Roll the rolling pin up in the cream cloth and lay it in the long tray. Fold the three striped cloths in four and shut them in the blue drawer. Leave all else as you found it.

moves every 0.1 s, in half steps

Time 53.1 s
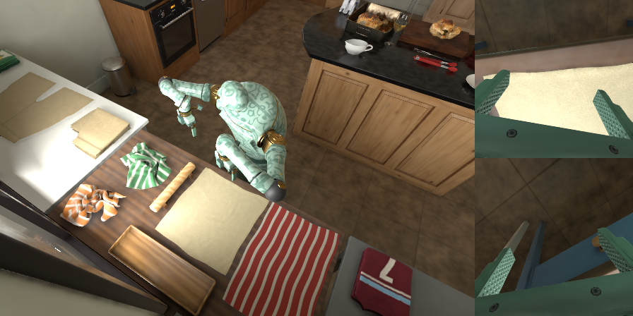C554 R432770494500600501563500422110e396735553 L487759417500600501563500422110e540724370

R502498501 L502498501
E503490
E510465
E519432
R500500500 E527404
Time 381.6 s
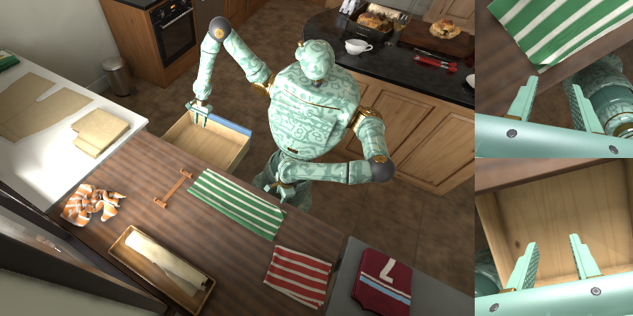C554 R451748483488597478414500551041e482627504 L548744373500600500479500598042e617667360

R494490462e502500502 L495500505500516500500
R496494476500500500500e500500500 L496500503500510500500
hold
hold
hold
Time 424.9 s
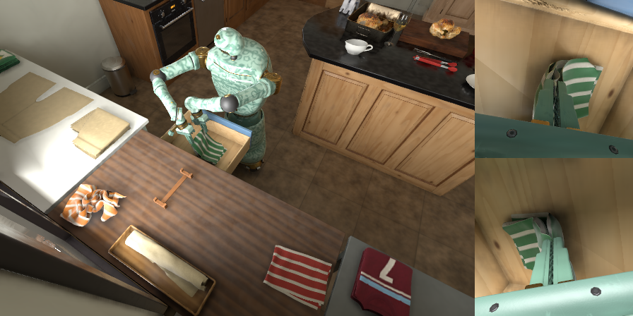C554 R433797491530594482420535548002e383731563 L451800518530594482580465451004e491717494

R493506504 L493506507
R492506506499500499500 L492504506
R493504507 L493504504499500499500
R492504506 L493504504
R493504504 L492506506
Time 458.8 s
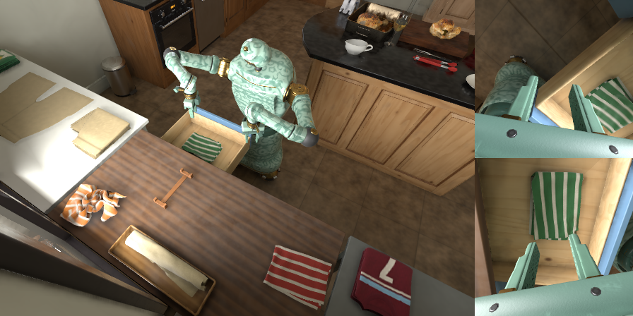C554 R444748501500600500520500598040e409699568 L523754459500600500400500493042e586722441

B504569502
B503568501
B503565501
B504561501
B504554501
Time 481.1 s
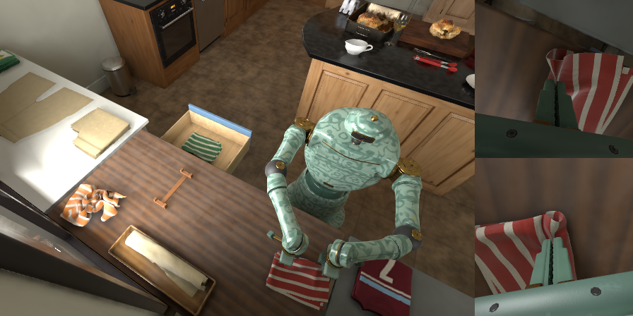C554 R551772317500600500535500594002e541714388 L587762304500600500465501406002e656722321

R502500508 L504510511
R506500513 L508516516
R505500516 L508518521
R506502517499500498500 L509520523e516508495
R506502517 L508522521
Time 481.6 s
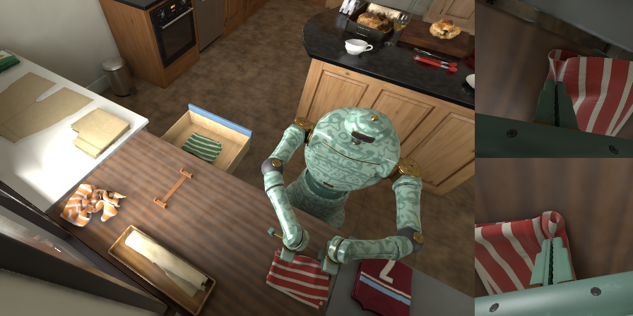C554 R552772320500600500535500594002e537713390 L589767309500600500465500406002e659725320

R506502517 L508520521498502501500
R507504515 L508520521
R506502513 L508516516500500500500
R503500510500500500512 L504510511500500500512
L501502506
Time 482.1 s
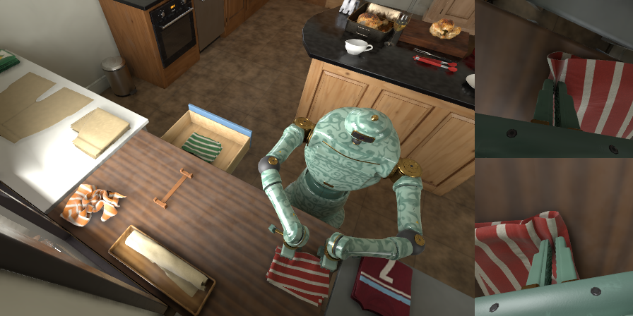C554 R554773323500600500535500594007e534713393 L590772313500600500464500407005e662729319

R501498502500500500521 L502498503500500500524
R501492502 L501494502
R501486502500500500506 L500486500500500500505
R501478502 L500478500
R501468502 L501468502
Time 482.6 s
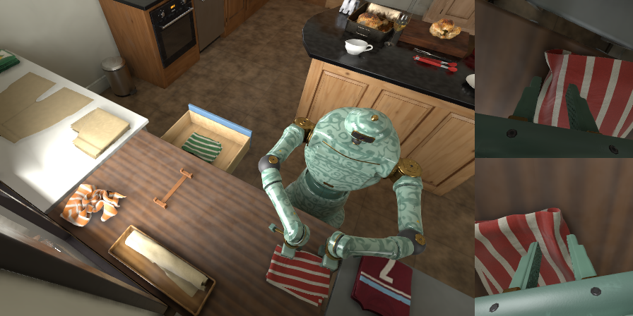C554 R554771323500600500535500594034e534712393 L590769313500600500464500407034e662727319

R501454502 L501456502
R501446502 L501446502
R501448502 L499448503
R501458502 L499458503500500500503
R501476502 L500476500
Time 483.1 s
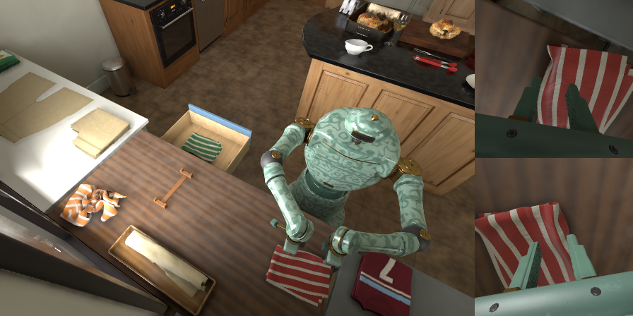C554 R554759323500600500535500594034e536705394 L590758313500600500464499407034e661719320

hold
hold
L501498502
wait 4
B503500500
B506500500
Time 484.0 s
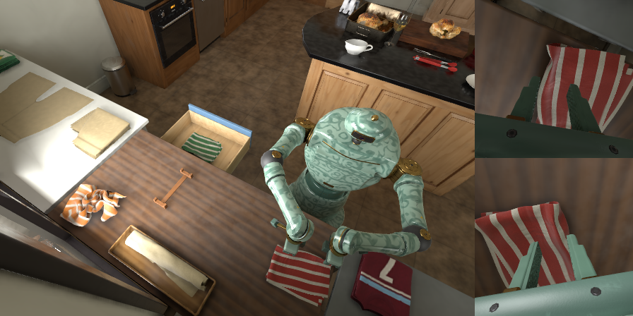C554 R553757323500600500535500594034e536704393 L590756313500600499464499407037e661719320

B509500500
B511500500
B512499500
B514499500
B514500500
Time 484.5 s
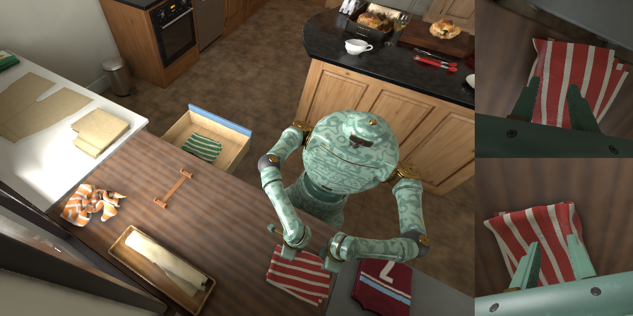C554 R550758317500600500535500594034e533704388 L586756307500600499464499407037e658719315

B514500500
B513500500
B512499500
B509499500
B506500500
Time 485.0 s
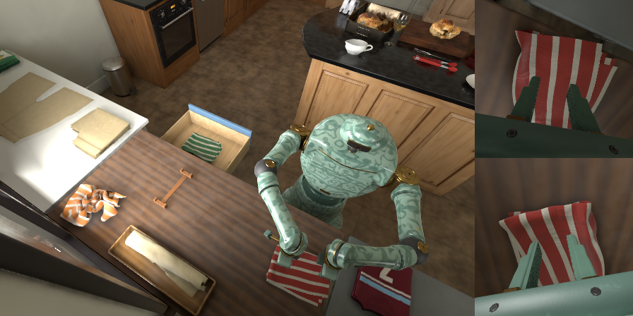C554 R546758312500600500535500594034e529704383 L583757302500600500464500407037e654719309

B504500500
hold
hold
hold
hold
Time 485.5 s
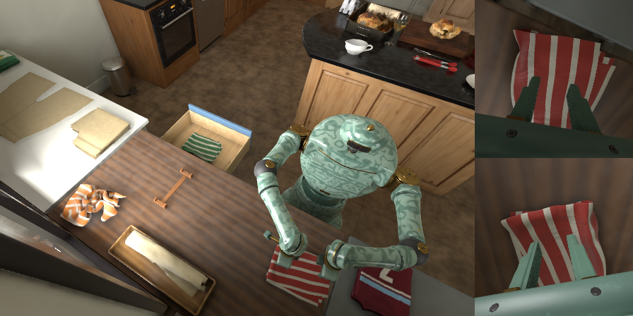C554 R546758311500600500535500594034e529704382 L583756301500600500464500407037e654719308

hold
hold
L501506486500498500497
L499516471500496500492
L497530457500492500500
L496540455500492500500
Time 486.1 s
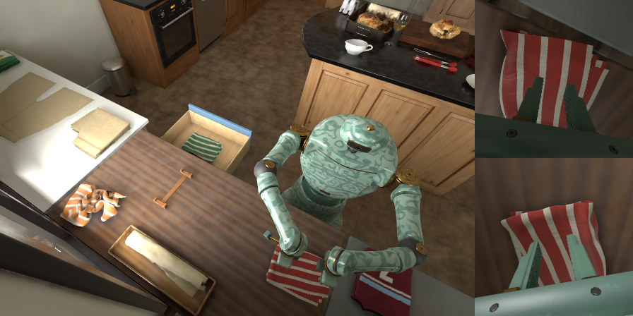C554 R546758311500600500535500594034e529704382 L582760296500600500467500406029e653720308

L499552463
L499558475500498500500
L500548488
L500532496
L500514500
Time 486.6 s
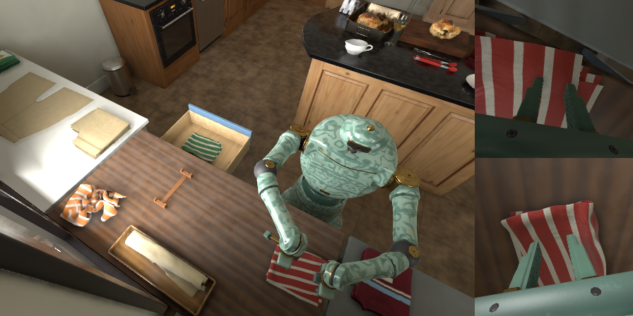C554 R546758311500600500535500594034e529704382 L582772289500600501469501405029e652727309

hold
hold
hold
L501500502
L501504502498500501500
L501504502
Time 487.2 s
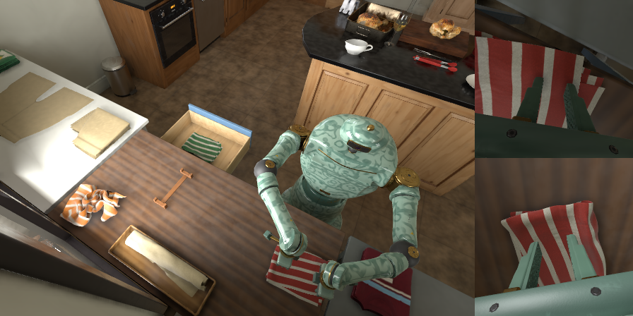C554 R546758311500600500535500594034e529704382 L582774290500600500469500405029e652728309

L501504502
hold
L501502502
L500504500
L500504500
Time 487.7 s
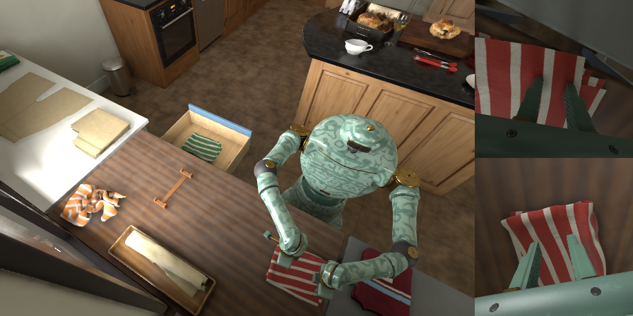C554 R546758311500600500535500594034e529704382 L582775289500600500469500405029e652729309

L501502502500500500494
L501502502
hold
L501504502
hold
hold
L500504500
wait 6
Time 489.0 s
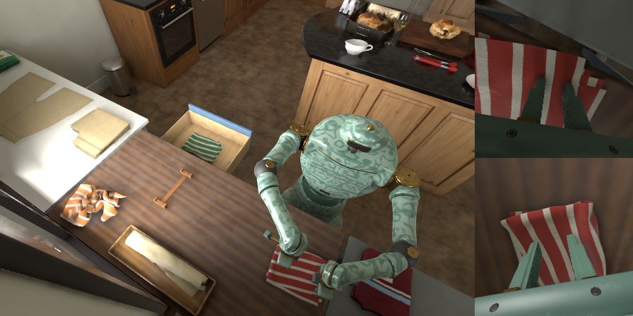C554 R546758311500600500535500594034e529704382 L582776290500600500469499405023e652729309

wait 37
L501504502500500500492
hold
hold
hold
L500504500500500500495
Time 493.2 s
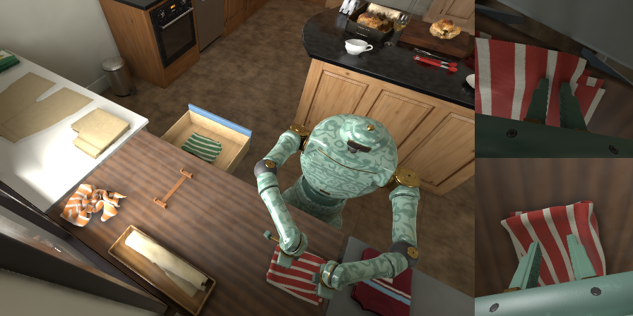C554 R546758311500600500535500594034e529704382 L582776290500600499469499405015e652729309

hold
L501504502
hold
L501504502500500500496
hold
L501504502502500499504
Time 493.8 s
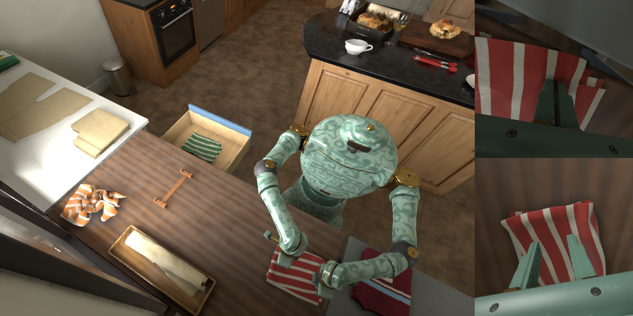C554 R546758311500600500535500594034e529704382 L582776290499600499469499405004e652730309

hold
L500504500500500500495
hold
hold
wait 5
L502504499
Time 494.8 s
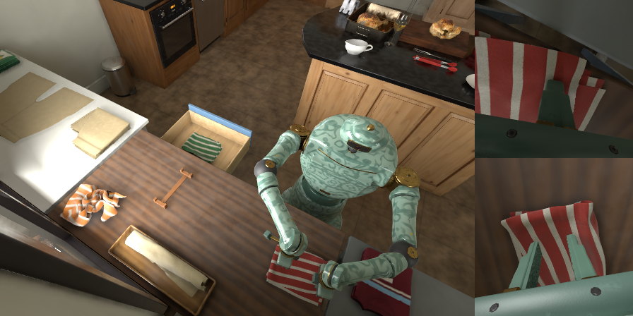C554 R546758311500600500535500594034e529704382 L582776290500600499469499405000e652729309

L500504496502500499500
L498504492
L497502488
L496502486
L496502486
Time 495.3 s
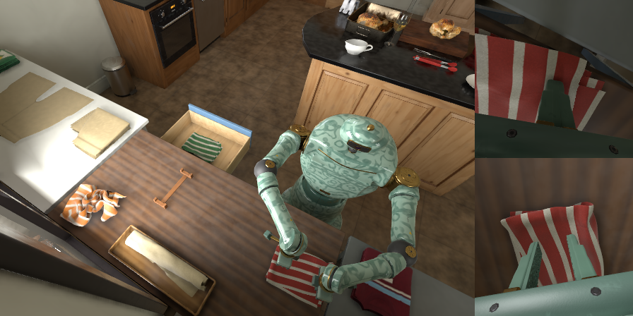C554 R546758311500600500535500594034e529704382 L581776287500600500470501405000e650729309

L496502486
L496502486
L498502489
hold
hold
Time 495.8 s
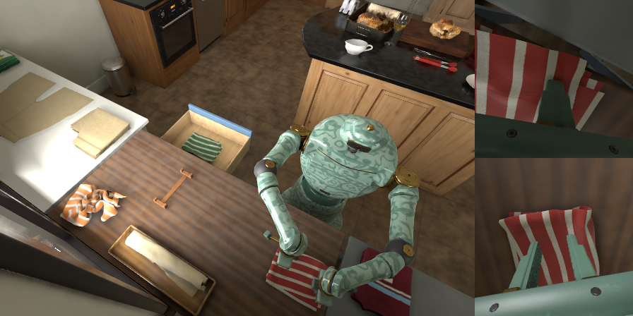C554 R546758311500600500535500594034e529704382 L580776285500600500469500405000e648728310

hold
L500494500
L500488500500500500522
L500488504
L501490506498500501533
L501496506
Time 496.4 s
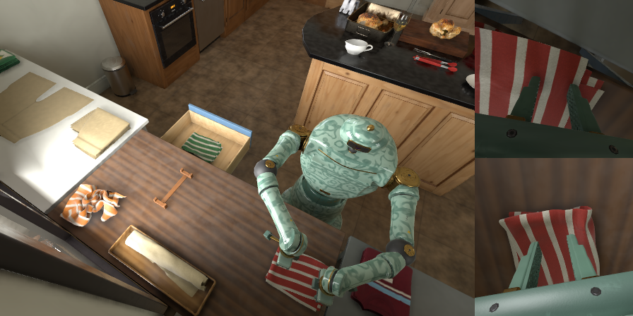C554 R546758311500600500535500594034e529704382 L580774285500600500469500405037e649727310

hold
L501504502
L500504500
hold
L501500502
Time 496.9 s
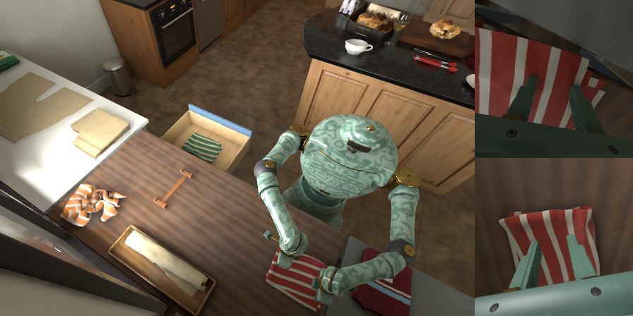C554 R546758311500600500535500594034e529704382 L580775285500600500469500405042e649728310

hold
hold
hold
L501500502502500499500
L499502503
L499504503
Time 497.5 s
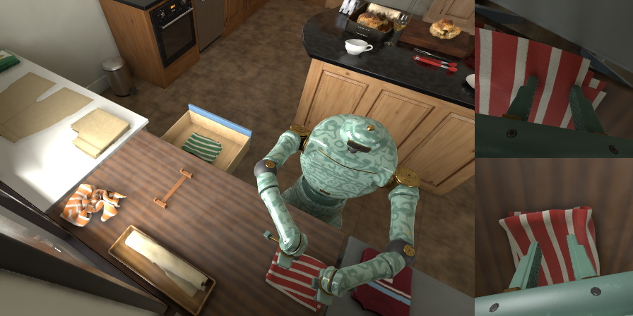C554 R546758311500600500535500594034e529704382 L580775285500600500469501405042e649728310

L501504502
L501504502
L501506502500500500492
L501508502
hold
L501506502
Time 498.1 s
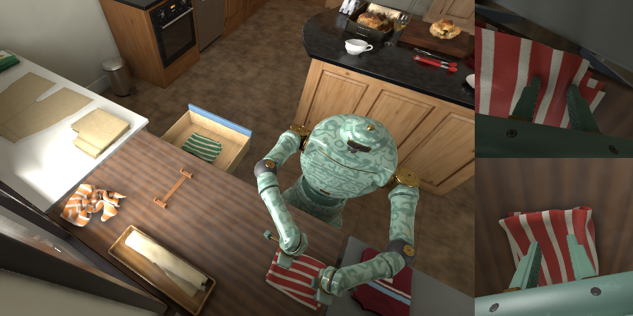C554 R546758312500600500535500594034e529704382 L580776286500600500469500405035e649728310

L500504500500500500495
hold
L501506502502500499494
hold
L501504502500500500495
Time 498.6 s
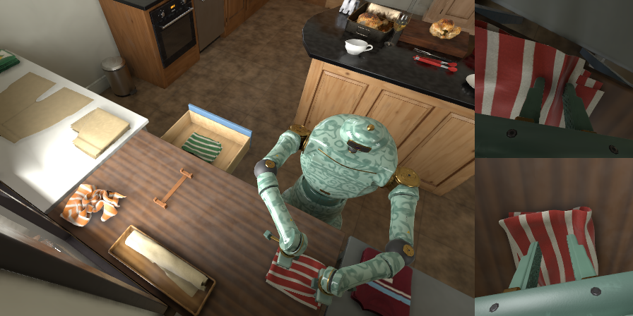C554 R546758311500600500535500594034e529704382 L580776285500600500469500405025e648728310

hold
L503506501500500500493
hold
L501504502502500499496
hold
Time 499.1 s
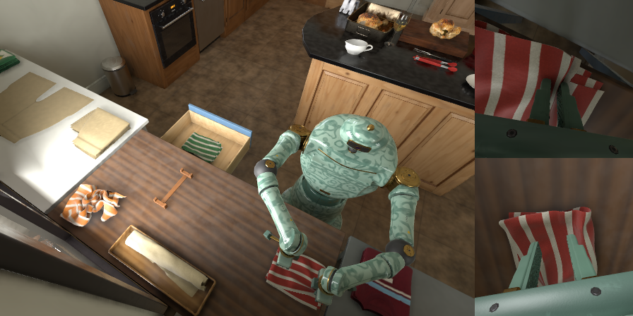C554 R546758311500600500535500594034e529704382 L580776285500600500469500405010e649728310

L501506502500500500497
L501506502500500500500
L501504502502500499495
hold
L501506502
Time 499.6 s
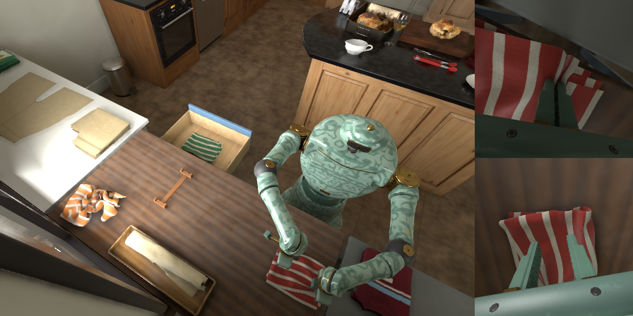C554 R546758311500600500535500594034e529704382 L580776285500600500469500405002e648728310

hold
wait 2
L503496501
L502486499
L501480497
L501476497
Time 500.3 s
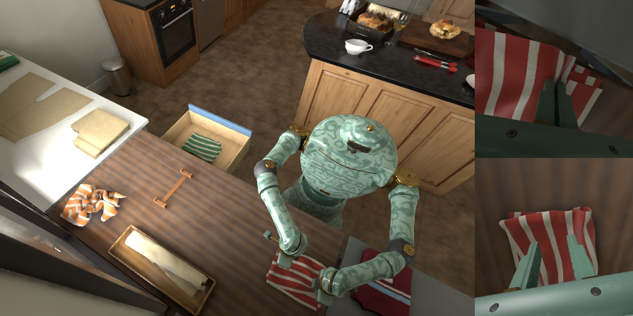C554 R546758311500600500535500594034e529704382 L580773285500600501469501405002e648727310

hold
L500494500
hold
hold
L494492494498500501500
L489486486
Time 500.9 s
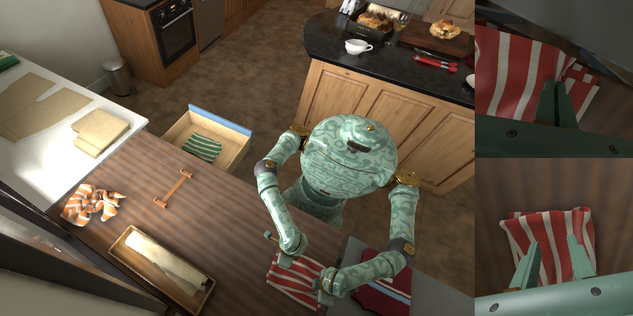C554 R546758311500600500535500594034e529704382 L580771284500600500469500405002e647725310

L485488479498500501500
L484496477
L485502479
L490508483
L495514491
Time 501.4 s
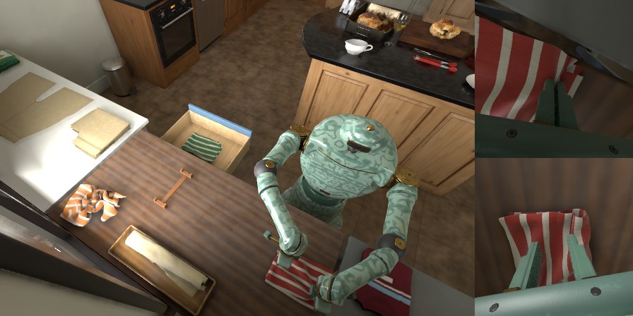C554 R546758311500600500535500594034e529704382 L576771278500600500469500405002e639723314

L501518502
L505516509
L508512509500500500510
L505508509
L503504505500500500514
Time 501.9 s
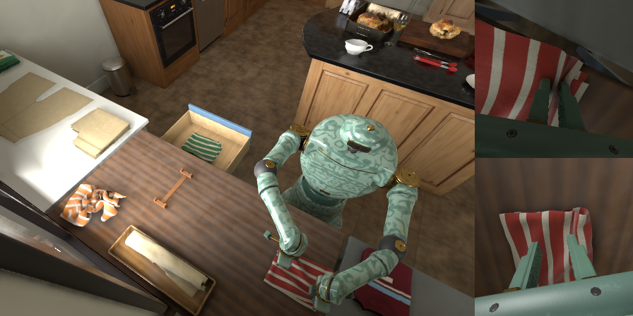C554 R546758311500600500535500594034e529704382 L577775280500600500469500405012e641726313

hold
L501498502500500500512
hold
L501498502500500500504
L501492502
